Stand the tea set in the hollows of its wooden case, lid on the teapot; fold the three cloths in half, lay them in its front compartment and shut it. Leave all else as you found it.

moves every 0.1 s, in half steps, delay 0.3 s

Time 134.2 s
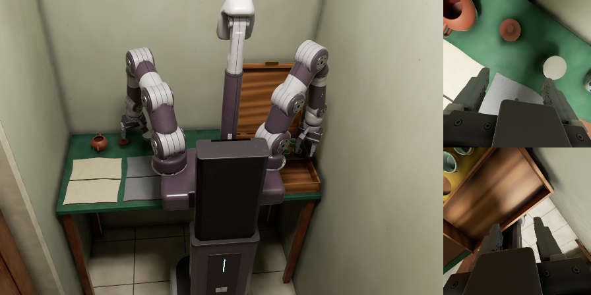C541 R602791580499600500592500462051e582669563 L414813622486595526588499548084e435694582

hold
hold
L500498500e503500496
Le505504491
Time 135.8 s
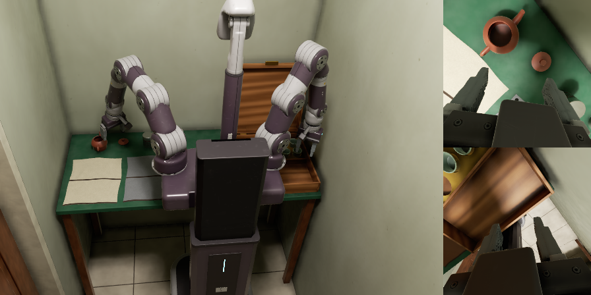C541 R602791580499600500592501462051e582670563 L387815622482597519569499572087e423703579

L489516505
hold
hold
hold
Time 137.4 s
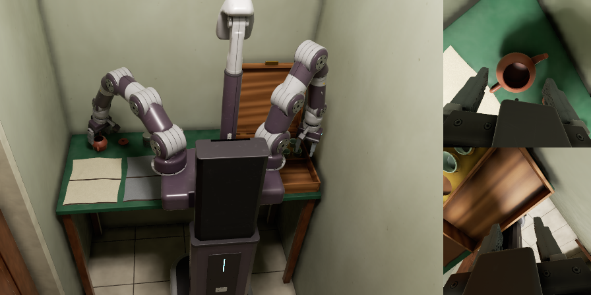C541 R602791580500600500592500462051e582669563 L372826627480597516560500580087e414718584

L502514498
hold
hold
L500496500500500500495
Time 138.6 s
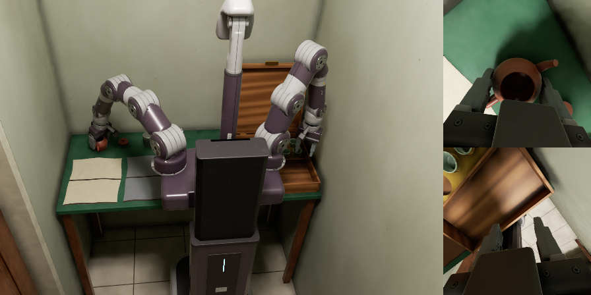C541 R602791580500600500592500462051e582670563 L371835627480597515561500580072e413726585

L500498498
hold
hold
hold
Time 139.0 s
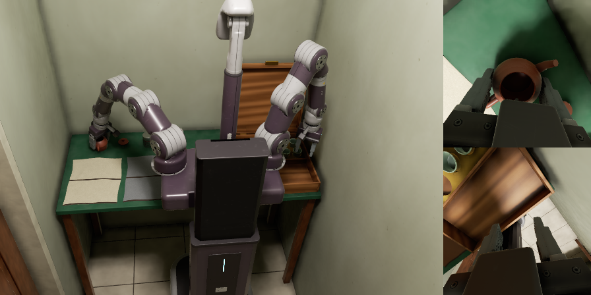C541 R602791580500600500592500462051e582670563 L371835628480597515561500580072e413726585

hold
L502498498
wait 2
L502496498
L505488497
L505476497
L505454493
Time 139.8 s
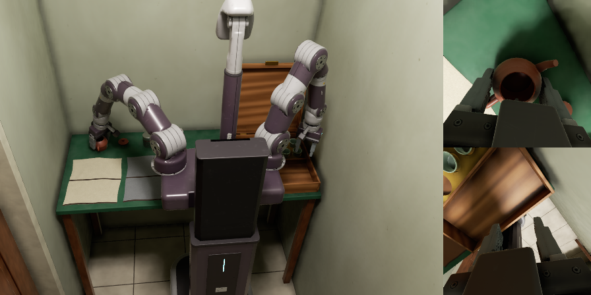C541 R602791580500600500592500462051e582670563 L371835628480597515561500580072e413726585

L507434491
L512418488
L516412486500502500500
L534416487500506500500
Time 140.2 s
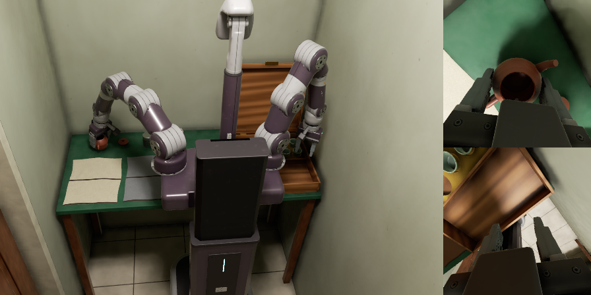C541 R602791580500600500592500462051e582669563 L372830627480597515561500580072e414721584

L554430489500512500500
L576458492500518500500
L592482495500524498500
L598494495498526498500
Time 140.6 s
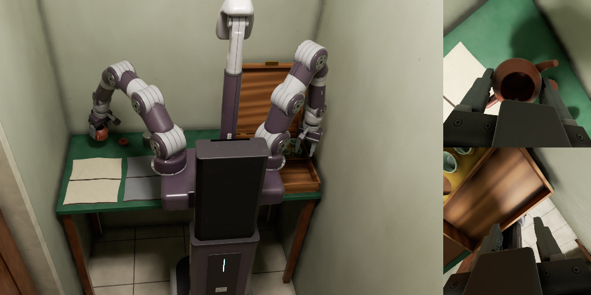C541 R602791580500600500592500462051e582669563 L376813625480597516562500578072e419706580

L598496495498526500500
L598498495500524500500
L598496495500524498500
L600496494500526498500
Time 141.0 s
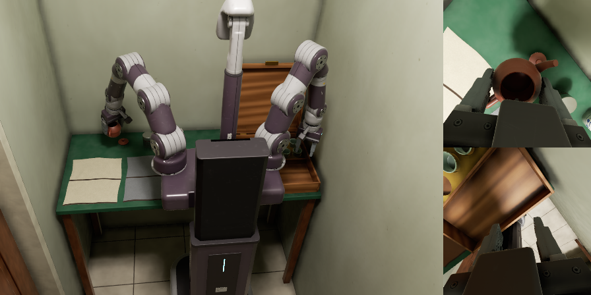C541 R602791580500600500592500462051e582670563 L393808623483597519573500568072e428697578

L600498494500526498500
L600498496500526498500
L600498496500526498500
L600498496500526500500
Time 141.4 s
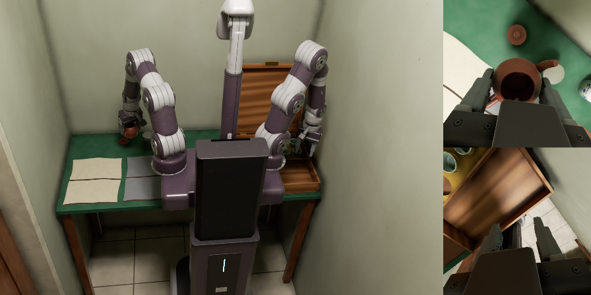C541 R602791580500600500592500462051e582669563 L413807622486597521584500554072e438692578

L602498496500526500500
L601498500500526500500
L603498500500526498500
L603500500500524498500
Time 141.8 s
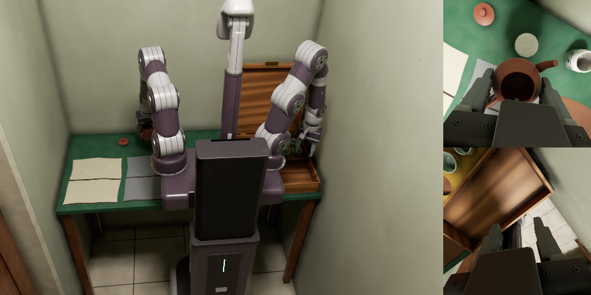C541 R602791580500600500592500462051e582669563 L433807621490597524592500538072e448689577

L601500500500526498500
L601500500500526498500
L601500502500526498500
L600502506500526498500
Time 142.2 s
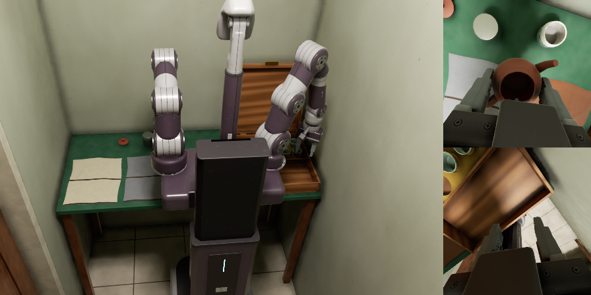C541 R602791580500600500592500462051e582669563 L453807622494597525598500521072e459689575

L600500508500524498500
L598500508500524498500
L598500508500526498500
L597502512500526498500
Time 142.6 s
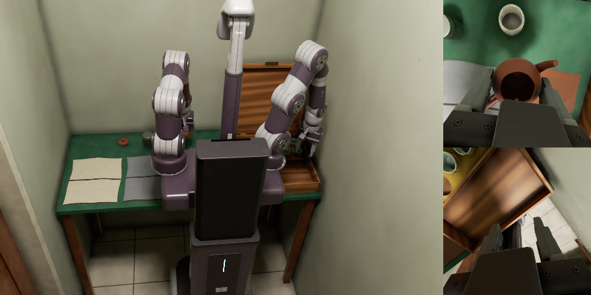C541 R602791580500600500592500462051e582669563 L471807622498597525600500505072e469690574

L597502512500526500500
L597500512500524500500
L597500512500524498500
L595500513500526498500
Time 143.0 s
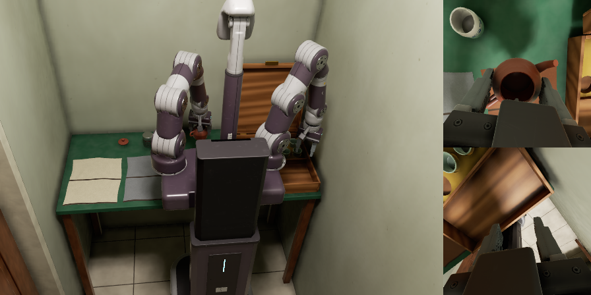C541 R602791580500600500592500462051e582669563 L493807624504597525599500486072e479692576

L595500511500526498500
L595498511500526498500
L595500513500524498500
L595502513500526498500
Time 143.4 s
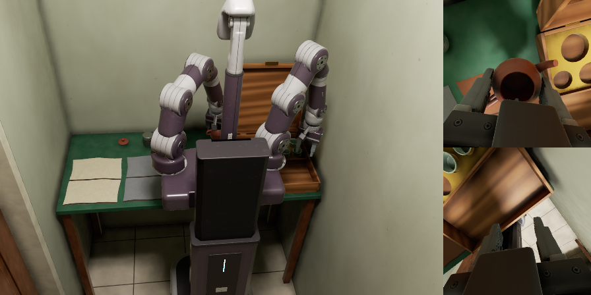C541 R602791580500600500592500462051e582669563 L513808627507597524595500469072e489695578

L593510513502524498500
L583528514502520498500
L568548516500514498500
L549562513
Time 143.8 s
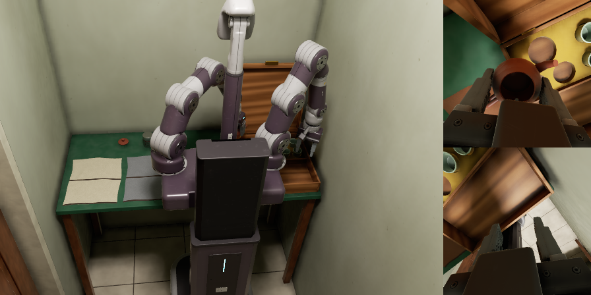C541 R602791580500600500592500462051e582669563 L533808630512597521588500452072e499700580

L533562511
L519546507
L510528503
L504512501
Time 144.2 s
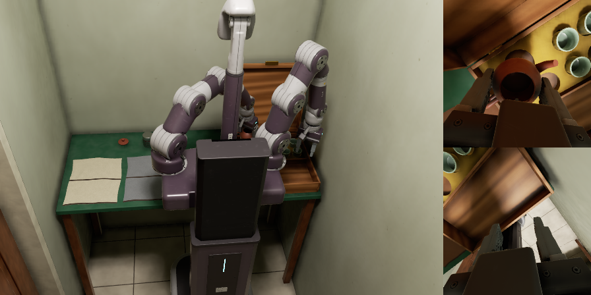C541 R602791580500600500592500462051e582669563 L548818633514597520583499444072e507712584

hold
hold
hold
hold
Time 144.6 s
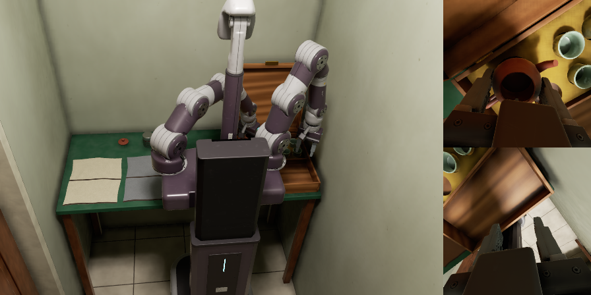C541 R602791580499600500592500462051e582669563 L550825634515597520582499443072e510719585

hold
L496496499
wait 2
L498498498
hold
L498498498
L498502498
L496506497
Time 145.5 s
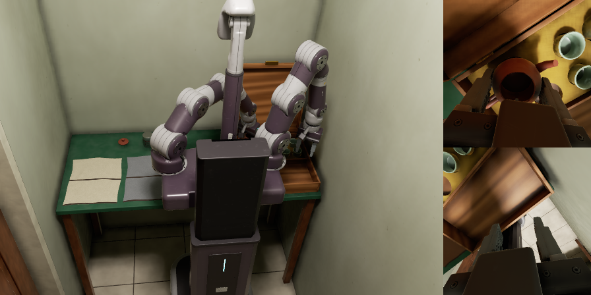C541 R602791580499600500592500462051e582669563 L550825634515597520582499443072e510719585

L496508497
L496508497
L498508498
L498508500
L498508500
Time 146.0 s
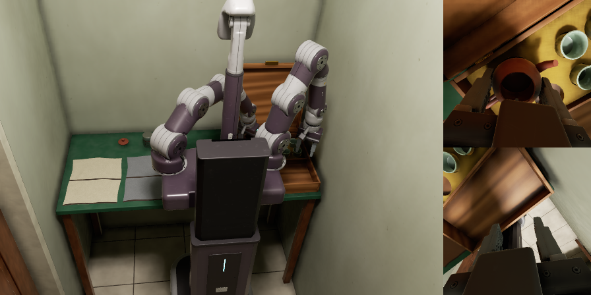C541 R602791580499600500592500462051e582669563 L550827634515597520582499443072e510720586

L498508498
L498508498
L498508498
L498508498
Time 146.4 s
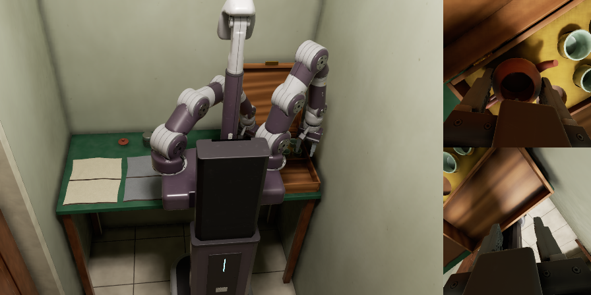C541 R602791580499600500592500462051e582669563 L550829634515597520582499443072e510722586

L498508498
L498510498
L498508498
L498498498
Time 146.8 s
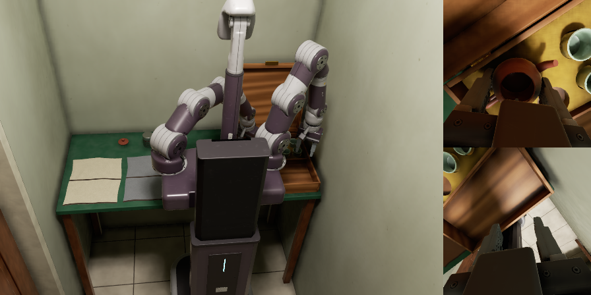C541 R602791580499600500592500462051e582669563 L550831634515597520582499443072e510724587

hold
hold
hold
hold
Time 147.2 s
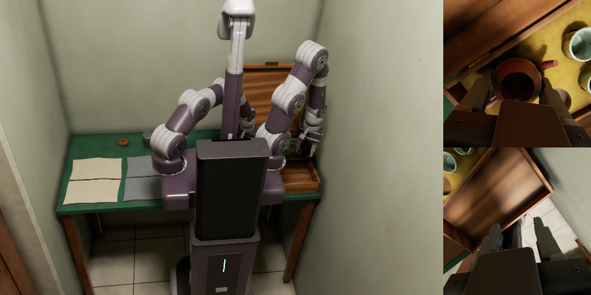C541 R602791580499600500592500462051e582669563 L550832634515597520582499443072e511725587

hold
L500498498500500500510
L500498498500500500508
hold
L498488498
L496476497
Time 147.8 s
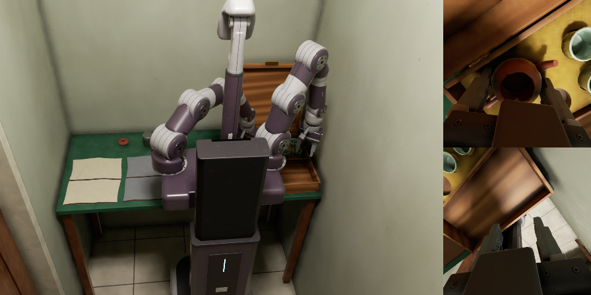C541 R602791580499600500592500462051e582669563 L550832634515597520582499443077e511725587

L496454497
L493434495
L471428492500494500497
L439436487500486502495
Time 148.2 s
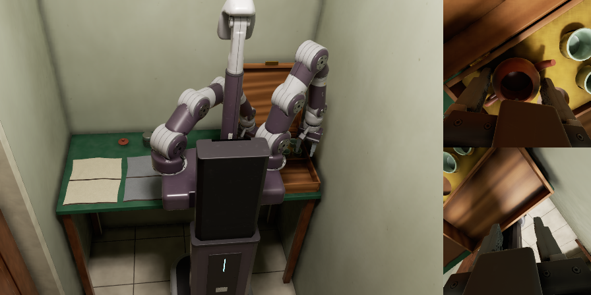C541 R602791580499600500592500462051e582669563 L550830634515597520582499443080e510723586

L411458486500480502500
L395480483498478502497
L389492483498476502500
L389496483498474502500
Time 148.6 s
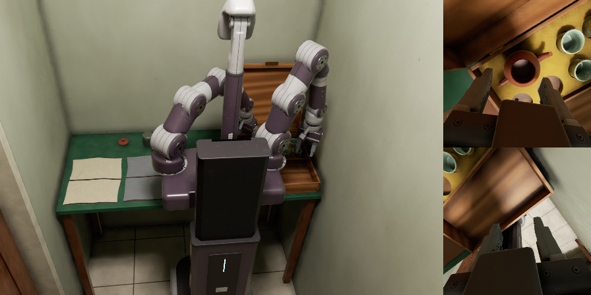C541 R602791580499600500592501462051e582669563 L544817633514597521585500447075e506710583

L387496482498474502500
L387496482498474502495
L387494484500474502500
L387494484500474502497
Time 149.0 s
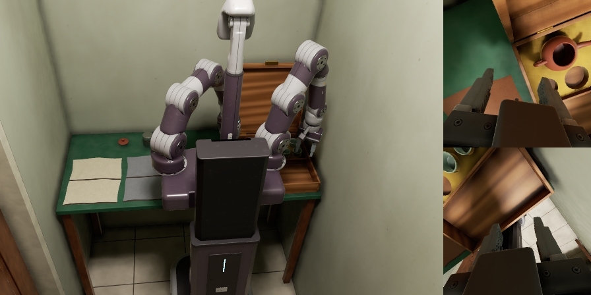C541 R602791580499600500592501462051e582669563 L522814630510597523593499462072e495702582

L387496484498474502500
L387498486498474502497
L386498490498474502500
L386498492498474502497
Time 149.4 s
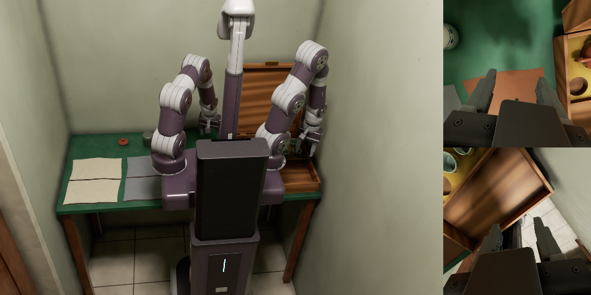C541 R602791580499600500592501462051e582669563 L499813627505597524598500480064e483697581

L385498496500474502500
L385500498500474502500
L383500500498474502500
L382502504498476502495
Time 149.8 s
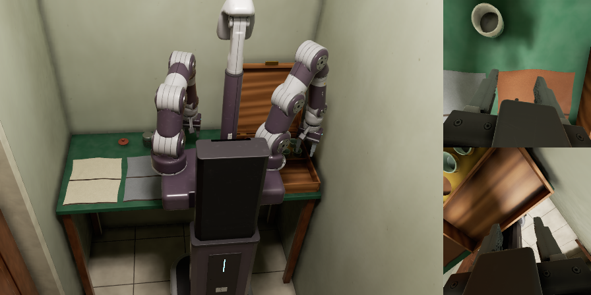C541 R602791580499600500592501462051e582670563 L476813625501597523600499498058e471694581

L384502508500476502500
L384504508500476500497
L384504510500476500500
L384506510498476502497
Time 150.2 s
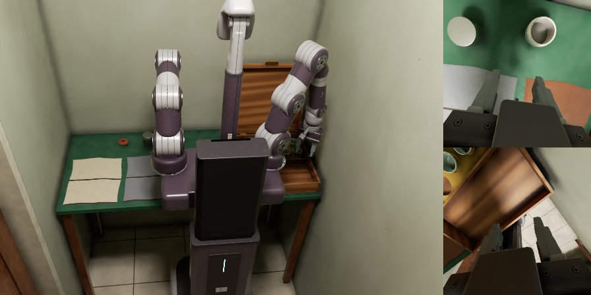C541 R602791580499600500592501462051e582670563 L453813626497598522599500516053e458694583

L385506510498476502500
L387506511500476502500
L387510511500476502500
L389514511500476502497
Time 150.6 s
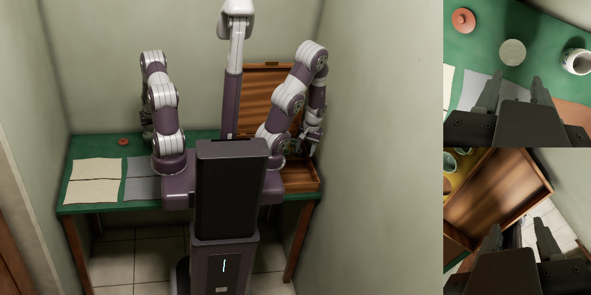C541 R602791580499600500592501462051e582670563 L430814629494598520595499533047e445697585

L411530514500482502500
L437548515500488502500
L464548513
L483534508
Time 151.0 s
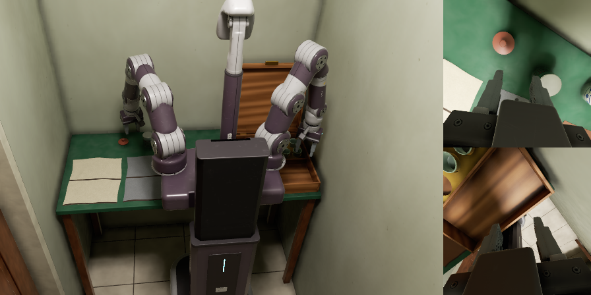C541 R602791580499600500592501462051e582670563 L408817632491598518588500548044e433703586

L494518503
hold
hold
hold
